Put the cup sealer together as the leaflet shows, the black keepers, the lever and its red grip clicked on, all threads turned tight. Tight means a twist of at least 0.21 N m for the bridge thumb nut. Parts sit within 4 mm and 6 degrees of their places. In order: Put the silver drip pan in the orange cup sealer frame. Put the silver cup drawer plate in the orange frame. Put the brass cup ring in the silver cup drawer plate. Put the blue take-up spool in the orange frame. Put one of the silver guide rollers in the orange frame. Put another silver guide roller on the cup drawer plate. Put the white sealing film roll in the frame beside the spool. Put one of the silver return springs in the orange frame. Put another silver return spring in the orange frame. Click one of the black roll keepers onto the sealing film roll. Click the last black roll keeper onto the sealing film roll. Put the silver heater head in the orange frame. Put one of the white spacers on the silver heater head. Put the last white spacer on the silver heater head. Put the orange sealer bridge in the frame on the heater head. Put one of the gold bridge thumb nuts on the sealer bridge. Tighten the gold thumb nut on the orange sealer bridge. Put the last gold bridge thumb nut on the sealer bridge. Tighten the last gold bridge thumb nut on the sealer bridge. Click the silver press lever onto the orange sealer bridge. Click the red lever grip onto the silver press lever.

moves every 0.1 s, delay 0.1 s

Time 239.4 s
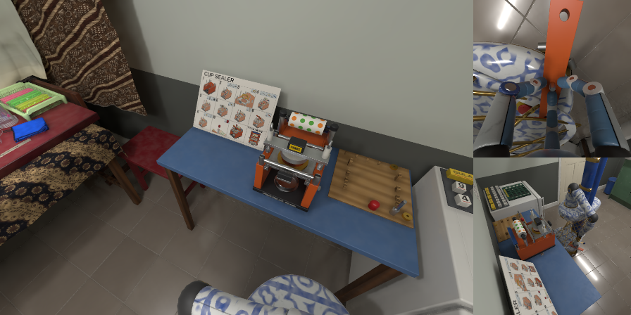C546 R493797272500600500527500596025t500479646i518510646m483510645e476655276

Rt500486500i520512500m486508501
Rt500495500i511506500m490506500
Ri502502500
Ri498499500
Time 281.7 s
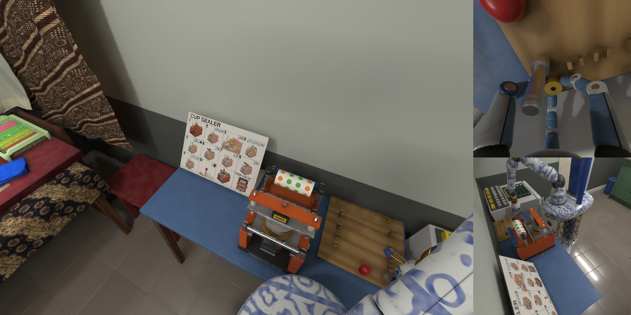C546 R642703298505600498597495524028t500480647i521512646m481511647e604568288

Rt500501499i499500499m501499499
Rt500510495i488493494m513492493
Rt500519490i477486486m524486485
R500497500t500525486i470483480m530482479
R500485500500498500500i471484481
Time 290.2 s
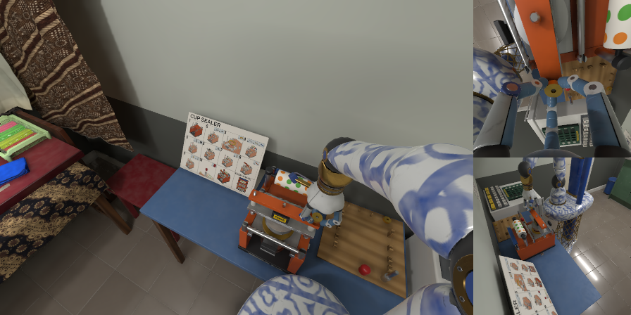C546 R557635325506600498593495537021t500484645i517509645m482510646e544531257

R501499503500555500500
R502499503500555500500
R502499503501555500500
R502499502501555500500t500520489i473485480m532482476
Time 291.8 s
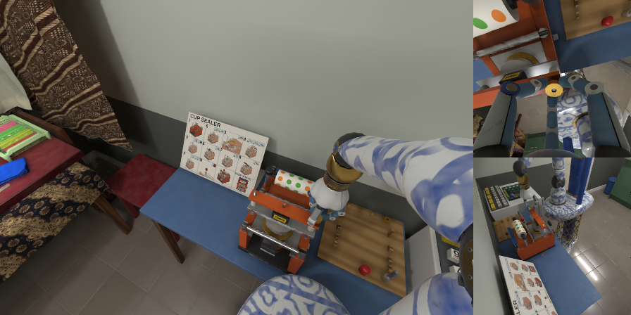C546 R558634326498600496530497405026t500483645i518511645m479512648e548531259

R499498498502442500500t500493500i505503500m498503499
R500499498502441500500t500492501i506503501m498503499
R501499499502442501500t500493501i504502501m498501499
R501499499501442501500
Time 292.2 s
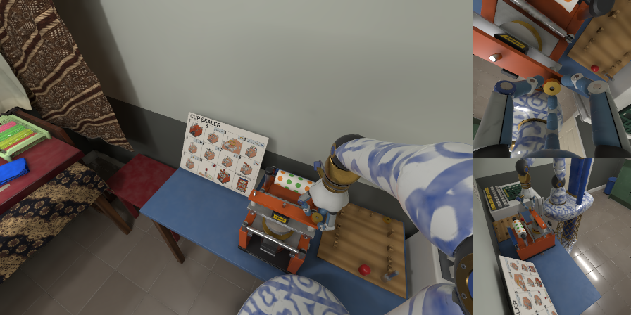C546 R557634325501600499595499467037t500475646i523513646m477515647e545531257

R501499499501441501500t500498500
R500500500500442500500
R500500500500442500500t500499500
R500500500500442500500
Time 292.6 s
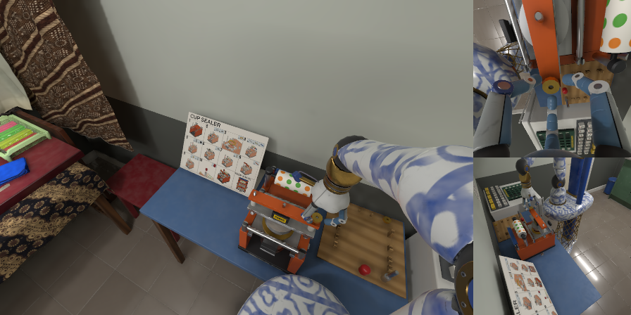C546 R557633325501600501590499543039t500473646i524514646m476514646e544530255

R500500500500441500500
R500500500500441499500
R500500500500442499500
R500499500500442500500
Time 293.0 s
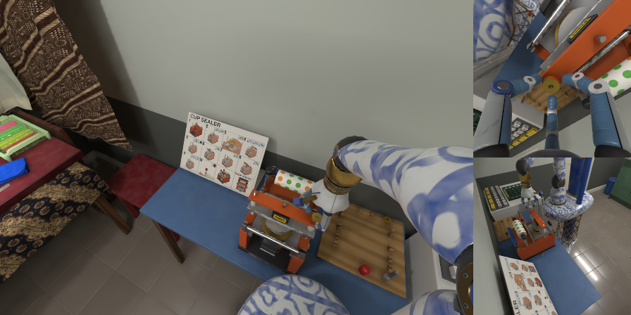C546 R557634325501600501513499599040t500472646i524514646m476514646e544530255

R500499500499441500500
R500500500499441499500
R501500500500441500500
R500500500500441500500
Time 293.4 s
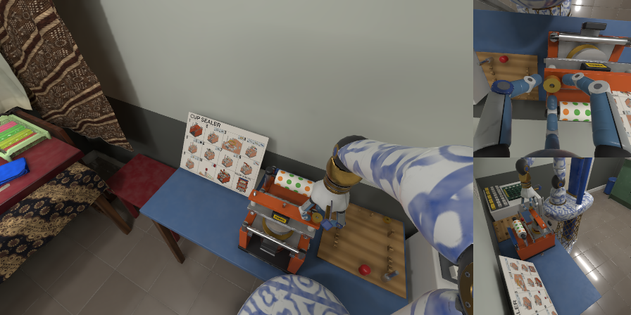C546 R558633325501600500440500580040t500472646i524514646m476514646e544530255

R500500500500442500500
R500500500500442499500
R500500500500442499500
R500500500500441500500
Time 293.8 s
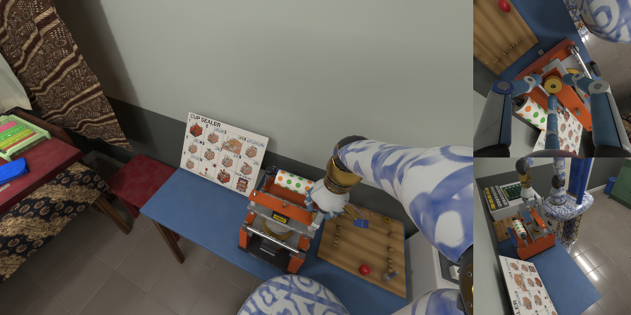C546 R558634325500600500400500504040t500472646i524514646m476514646e545530255

R500501500500441500500
R500503500500446500500
R500502499500466500500
hold
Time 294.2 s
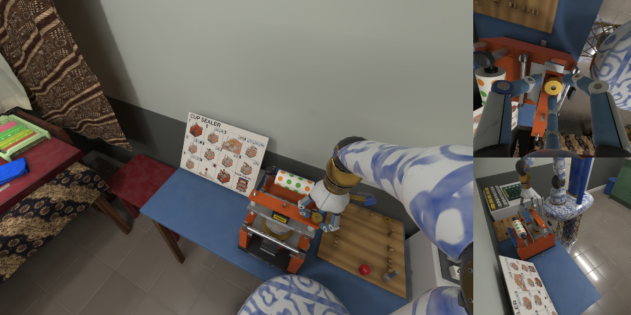C546 R558634325500600500437500422040t500472646i524514646m476514646e545531256

R500500500
hold
Rt500502500i498499500m502499500
R500500500t500508500i493496500m506496500
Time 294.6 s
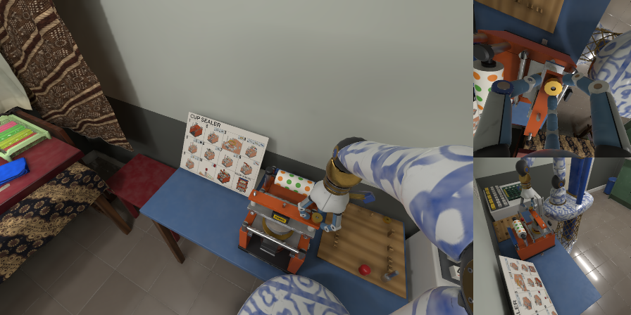C546 R558635325500600500441500419040t500472646i524514646m476514646e545531256

R500501500500502500500t500511500i490494500m509494500
R500501500500503500500t500511500i490495500m510494500
R500500500500506500500t500503498i493496496m505497497
R500500500500524500500t500510493i482490488m516491489
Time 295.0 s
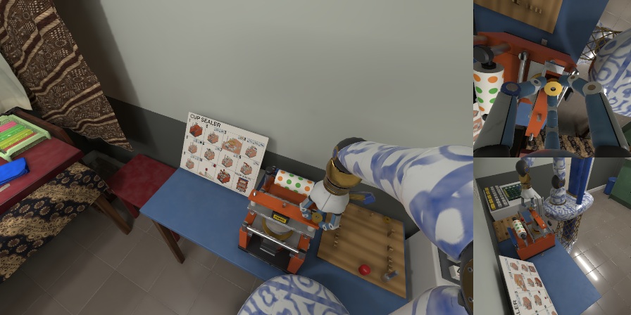C546 R558635325500600500439500421025t500481647i519510648m482510647e545531256

R500501501500544500500t500519487i472485479m526485480
R500499501500554500500t500518489i473487482m524486483
R500498501500556500500t500519489i471487481m526484482
R500499501500555500500m525484482
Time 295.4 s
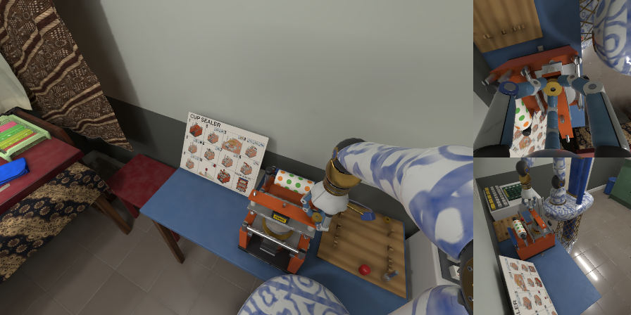C546 R558635325500600500403500476022t500482644i519508645m484510645e545531256

R500498501500555500500
R500498501501556500500
R500499502501556500500
R500498502500556500500i470488480
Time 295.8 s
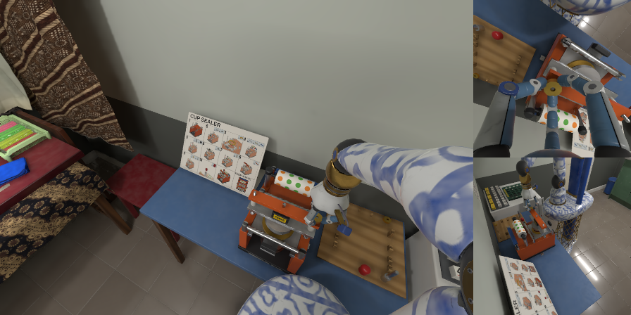C546 R558635325501600501417500556022t500482645i518508645m484510645e545531256

R500498502500555500500
R500499502500555500500t500520489i470489481
R500498502501555500500
R501498502501556500500
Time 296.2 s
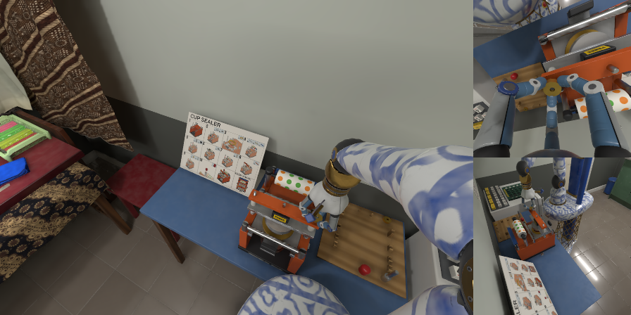C546 R558635325501600500475500597022t500481645i518508645m483509645e545531256

R501498502501556500500
R501498502500556501500
R501498502500555501500
R501498502501555500500
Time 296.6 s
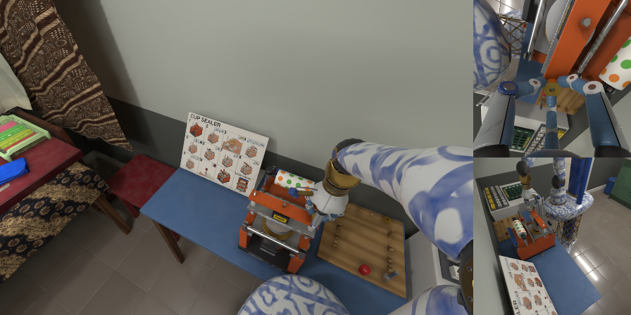C546 R557635325500600500564500577022t500481645i517508645m483508645e545531256

R501498502501556499500i472489482
R501498501500555500500
R502498501500555500500
R502498501501556500500
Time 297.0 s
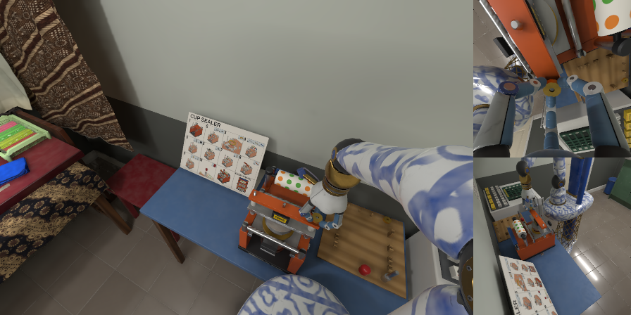C546 R557635325500600500599500515022t500482645i516509645m482508645e545531256

R501498501501555500500
R501498500500555500500
R501499500500555500500i474487483m529487481
R500499500500555500500
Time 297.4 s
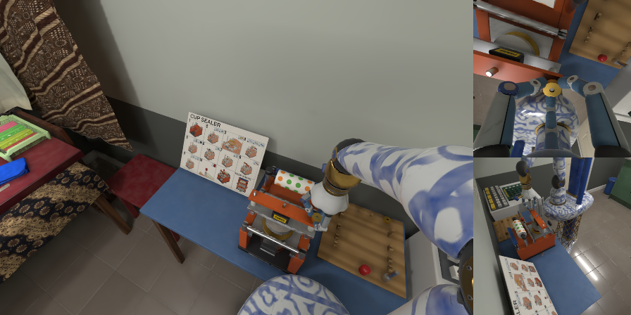C546 R558635325500600500570500429022t500482645i516510645m481508645e545531256

R500498500500552500500
R500498500500532500500
R500499500500512500500
Rt500517491i476488485m526487484
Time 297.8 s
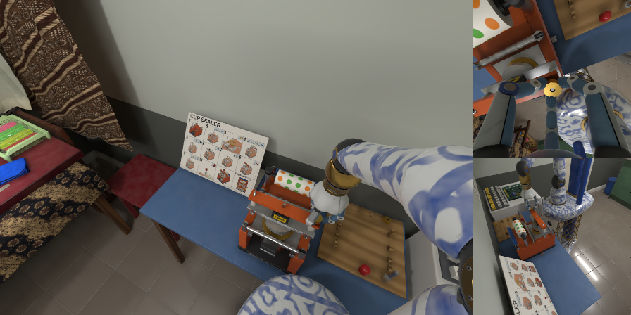C546 R558635325500600500518500402022t500482644i516509645m482509645e545531256

Rt500512494i481492490m520490489
hold
hold
R500498500i481491489
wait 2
R500498500500499500500t500509496i485493493m516493492
R500498501500497500500t500503499i495498498m506497498
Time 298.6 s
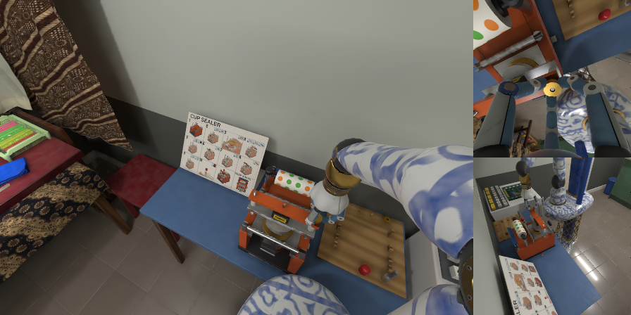C546 R558635325500600500517500401023t500482645i517510646m482509645e545531256

R500496501501493500500t500499500i501500500m499500500
R500494500501485500500t500499500i501500500m499501500
R500496500500469500500t500498499i501500499m500501499
R500499500500454500500t500498499i502501499m499501499
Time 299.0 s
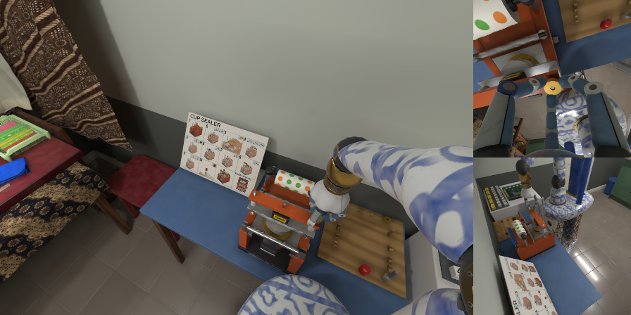C546 R558634325500600501535501406027t500480645i518511646m479510646e545530255

R500500500500446499500t500496500i503502500m497502500
R501499500500445499500t500497500
R501500500500445500500t500498501i503502501
R500500500500445500500t500498501i503501500m499501500
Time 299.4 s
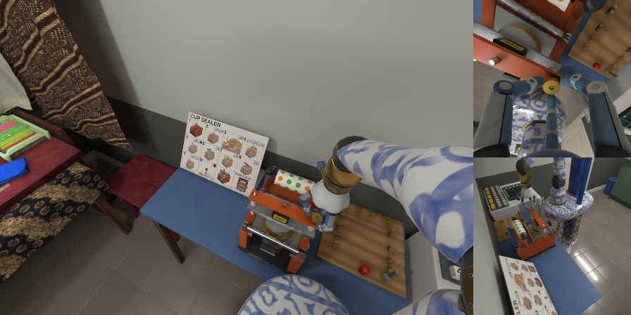C546 R558634325501600501592500460033t500476645i521512646m477512646e545530255

R500500500500445500500t500497501i503501500
R500500500499445500500t500497501m499501500
R500500500499445500500m499501501
R500499500500445500500
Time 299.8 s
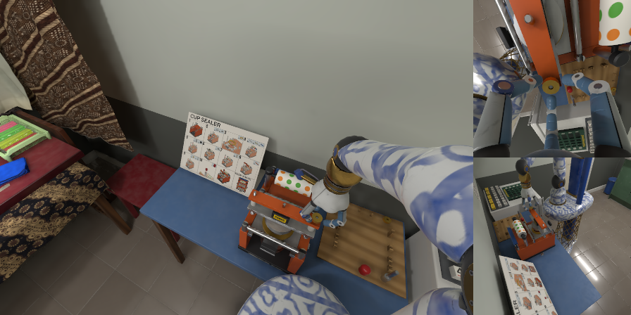C546 R558634325500600500591500542038t500473646i524513646m476513646e545530256

R500499500500445500500
R500500500500445500500t500499500
R500500500500445500500
R500500500500445500500
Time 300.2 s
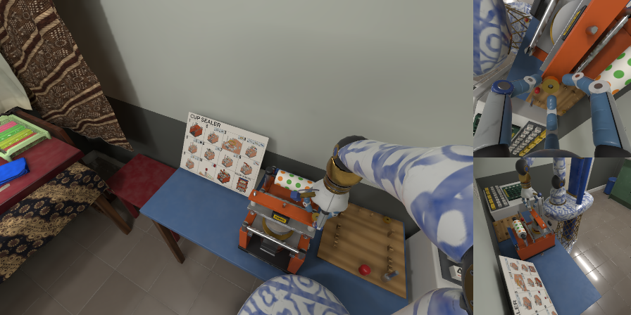C546 R558634325500600500530500595040t500472646i524513646m475514647e545530255

R500500500500445499500
R500500500500445499500
R500499500500445500500
R500499500500445500500
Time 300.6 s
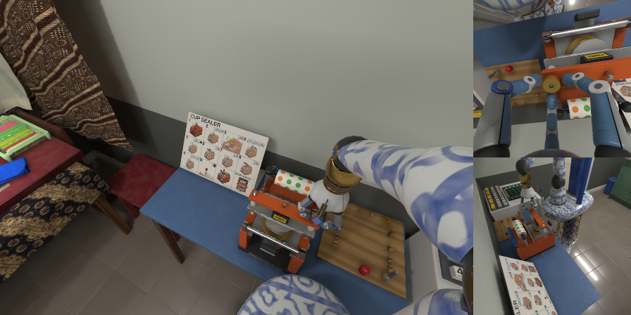C546 R558634325501600500459500591040t500472646i524513646m475514647e545530255

R500500500500446500500
R500500500500445500500
R500500500500444499500
R500500500500445499500
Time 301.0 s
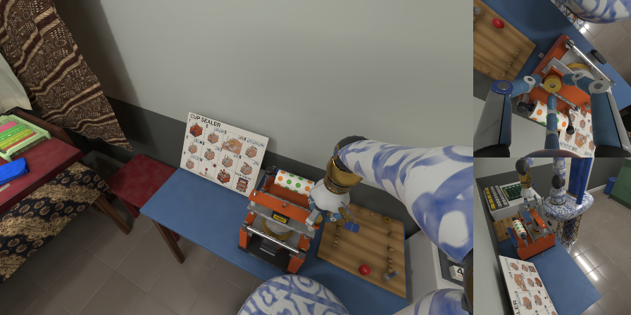C546 R557634325500600501402500520040t500472646i524513646m475514647e545530255

R500500500500446500500
R501500500500445500500
R500501500500445500500
R500503499500449499500
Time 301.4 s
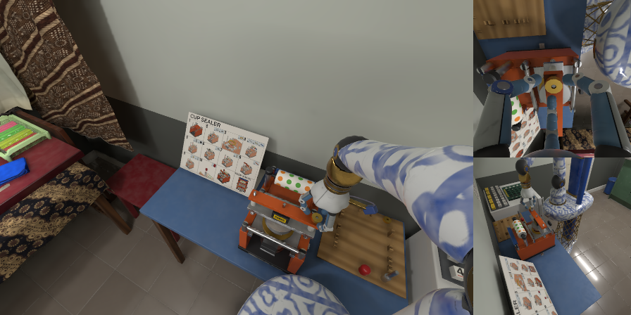C546 R558634325500600500413500450040t500472646i524513646m475514647e546530255

R500503500500468499500
R500501500500489500500
hold
hold
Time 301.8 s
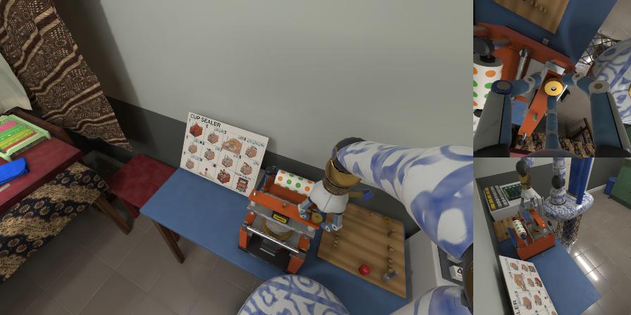C546 R558635325501600500448501415040t500472646i524513646m475514647e546531256

R500500500500501500500t500502501i498500501m503499500
R500500500500502500500t500507501i494497501m508496500
R500500500500502500500t500512500i490495500m511494500
R500500500500506500500t500507499i494496499m505497499
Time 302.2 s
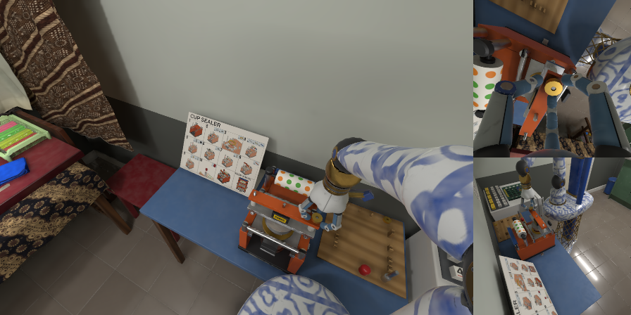C546 R558635325501600500446501416031t500477647i521512647m480511647e546531256

R500500500500525500500t500506497i491495496m509495496
R501500500500545500500t500514492i479489488m520489488
R500500500500554500500t500522487i469484479m529483479
R500499500500556500500t500522487i469484478m529482478
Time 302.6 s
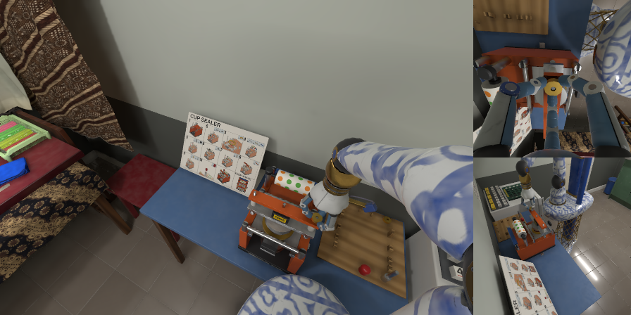C546 R558635325501600500414501449023t500482645i519509646m483510646e546531256

R500499501500556500500t500521488i469486479m528482479
R500499501501555500500i469487479
R500499501501555500500i468488479
R500499501500556501500
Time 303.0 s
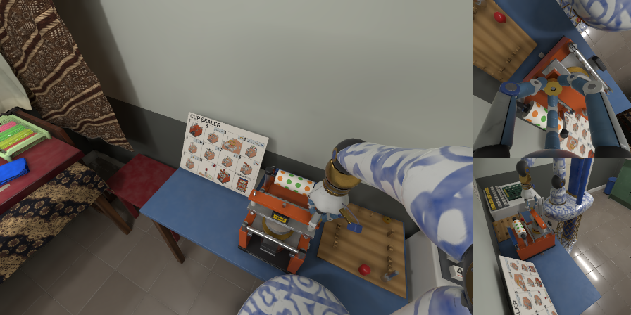C546 R558635325501600501405501530022t500482645i519508646m484510646e546531256

R500499502500556501500
R500499502500556500500
R500499502500556500500
R500499502501556500500i468489480m527482480
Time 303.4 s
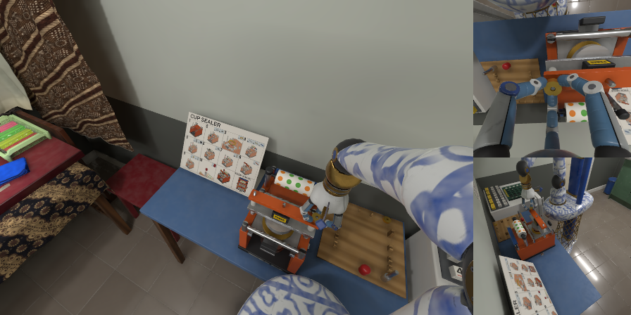C546 R558635325501600500460500592022t500482645i518508646m484510646e546531256

R500499503501556500500
R501499503500556500500
R501499502500556500500
R501499502501556500500
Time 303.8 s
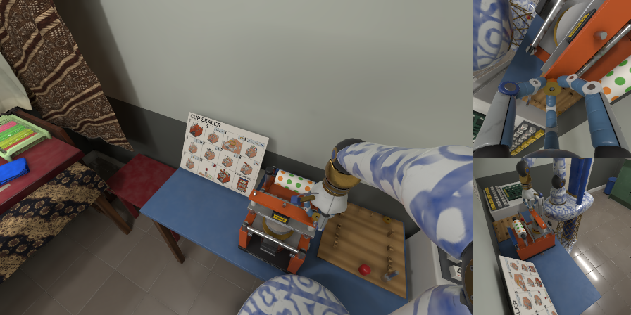C546 R558635325501600500542500591022t500481645i517508646m483508646e546531256

R502499502501555500500i470490480m529485479
R502499502501555500500
R502499501501556500500
R502499501500556500500i472489482m531485479
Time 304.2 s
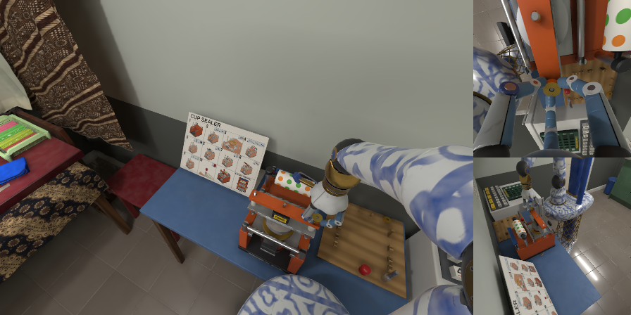C546 R557635325501600500596499529022t500481645i515509645m481507646e546531256

R502499501500556500500
R502499500501556500500
R501499500501556500500
R501499500500556500500i473487481m531486479
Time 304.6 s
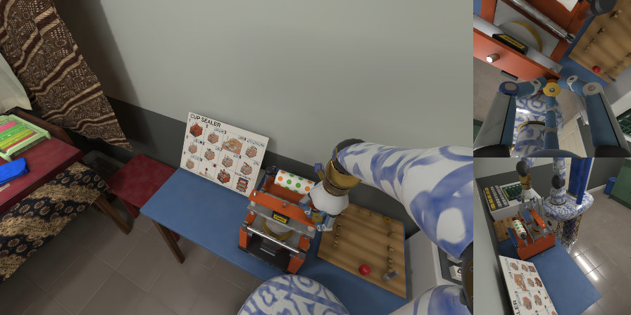C546 R558635325500600501585500447022t500482645i515510645m481507646e546531256

R501499500500555500500
R501499500500551500500
R500498500500532500500
R500498500500512500500
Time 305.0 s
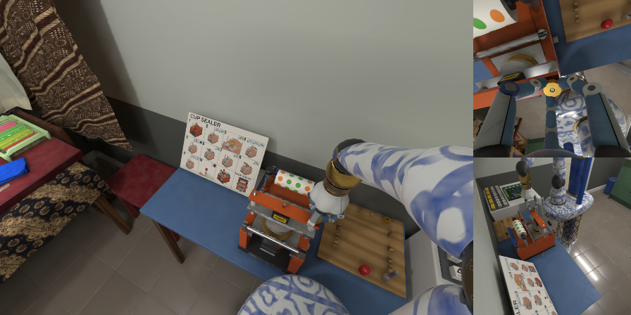C546 R558635325500600500524500403022t500482645i515510645m481508646e546531256

hold
Rm532486479
hold
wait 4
R500498500500499499500t500511495i485492492m518492491
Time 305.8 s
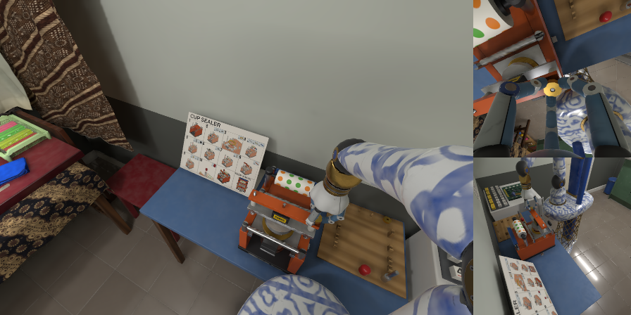C546 R558635325500600500520500402022t500483645i516510645m482509646e546531256

R500497500500497499500t500499500i499500500m501500500
R500496500500493500500i501500500m499500500
R501495500500486500500t500499500i501500500m499501500
R500496500500469500500t500499499i501500499m499501499
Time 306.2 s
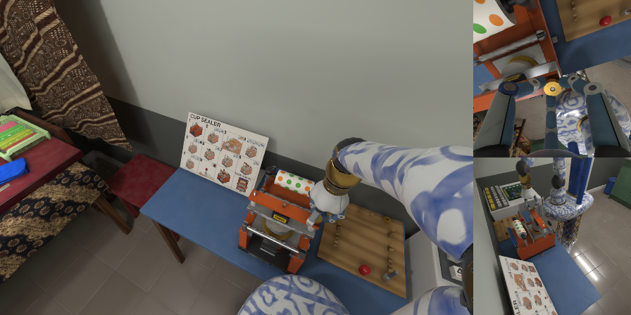C546 R558635325500600500528500404026t500480646i517511646m479509647e546531256

R500498500500453500500t500498499i502501499m499501499
R501499500500446500500t500494500i505503500m497503499
R501500500500446500500t500494501i505503501m497504500
R500500500500445500500t500495501i504502501
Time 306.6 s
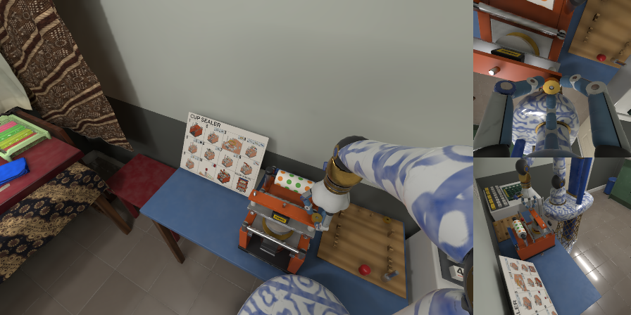C546 R558634325500600500583500444033t500476645i520513646m477511646e545530255

R500500500500445500500i503501501m499502501
R500500500500446500500
R500500500500445500500t500499501i501500500
R500499500500445500500m501500500
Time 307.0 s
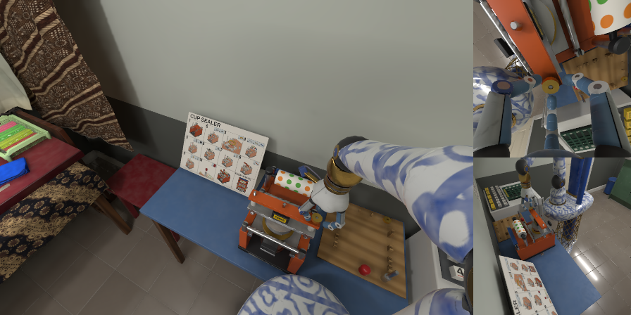C546 R558634325500600500597500523040t500473646i524514647m475514647e546530255

R500499500500445500500
R500500500500445499500
R500500500500445499500
R500500500500445500500
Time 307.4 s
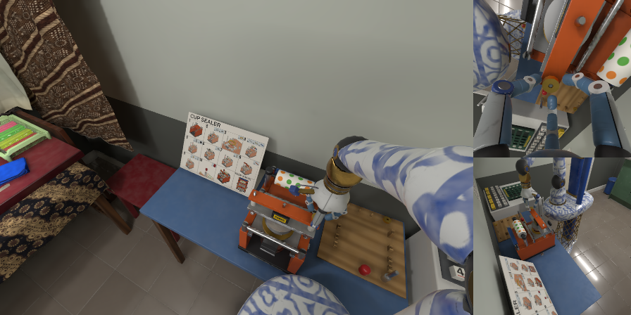C546 R558634325501600501548499588040t500472647i524514647m476514647e546530255

R500500500500445500500
R500500500499445500500
R500500500499445500500
R500500500500445500500
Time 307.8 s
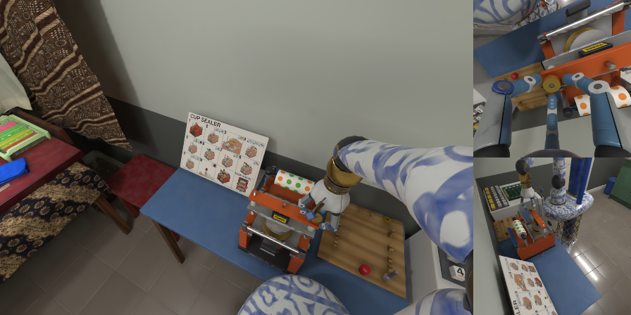C546 R558634325500600500477500597040t500472647i524514647m476514647e546530255

R500499500500445500500
R500499500500445499500
R500500500500445499500
R500500500500446500500
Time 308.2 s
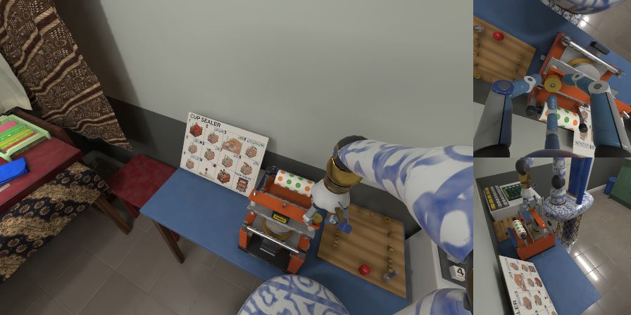C546 R558634325501600500412500548040t500472647i524514647m476514647e546530255

R500500500500446500500
R500500500500445500500
R500500499500445500500
R500501500500445500500
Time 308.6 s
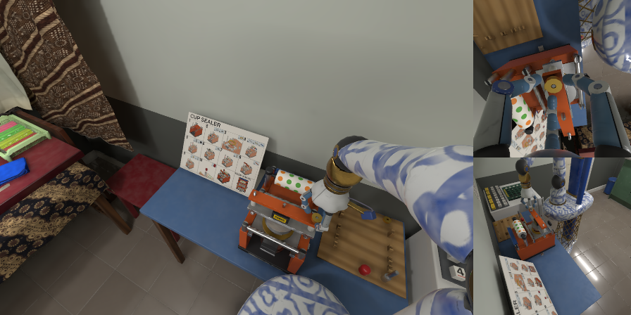C546 R558634325500600500409500458040t500472647i524514647m476514647e546530256

R500503500500449500500
R500502500500469500500
R500501500500489500500
hold
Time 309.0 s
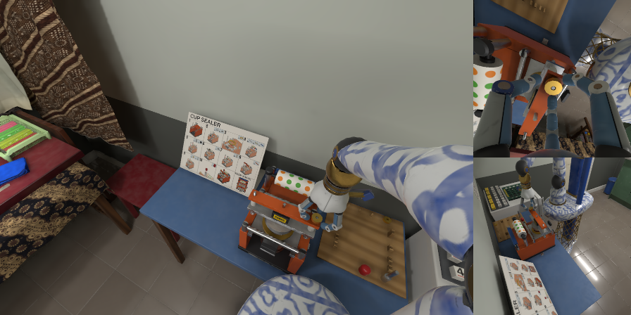C546 R558635325500600500448500414040t500472647i524514647m476514647e546531256

hold
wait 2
R501500500
R501501500
hold
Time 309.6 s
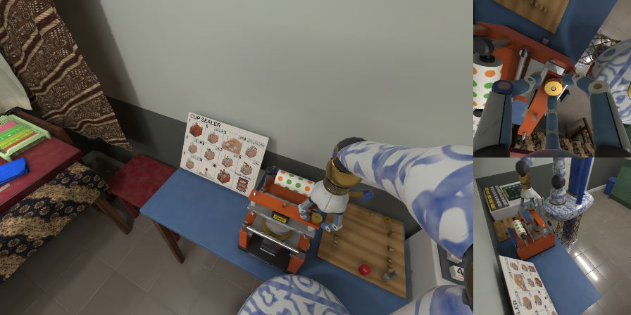C546 R558635325500600500448500414040t500472647i524514647m476514647e546531256

hold
hold
R500500500500501500500t500506500i495497500m505497500
R500500500500502500500t500512500i490494500m510494500
R500500500500502500500t500512500i490494500m511493500
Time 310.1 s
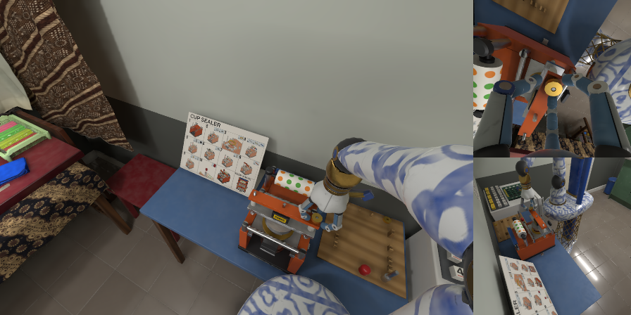C546 R558635325500600500448500415038t500473647i523513647m477514647e546531256

R500500500500506500500t500504498i495497498m506496498
R500500500500525500500t500509494i486492491m515491491
R500501500500545500500t500518489i475486483m525485482
R500500500500554500500t500522487i469485479m529482478
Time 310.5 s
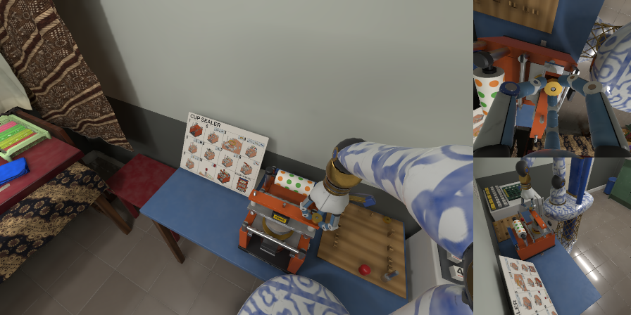C546 R558635325500600500427500432023t500482646i518508646m483511647e546531256

R500499501500556500500
R500499501500556500500i469488479
R500499501500555500500
R500499501500555500500i468489480m526481480
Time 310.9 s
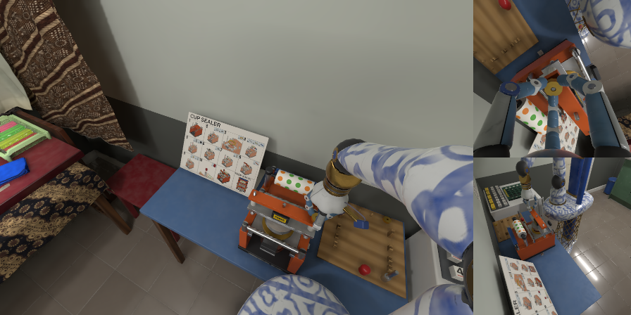C546 R558636325500600500400500509022t500483645i519507646m485511646e546531257

R500499502500556500500
R500499502500556500500
R500499502501556500500i467490480m526481480
R500499503501556500500
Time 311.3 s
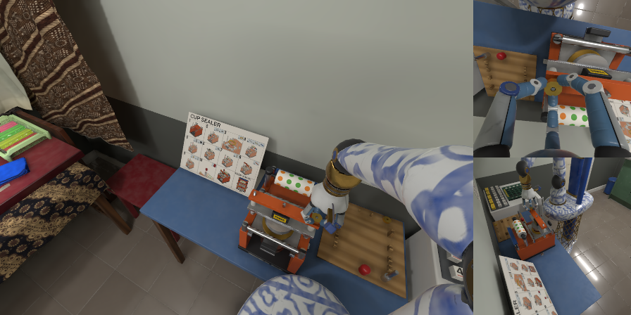C546 R558636325500600500441500581022t500482645i519507646m484510646e546531257

R500499503500555500500
R501499503500555500500i468491480
R501499503501556500500
R502499502501556500500
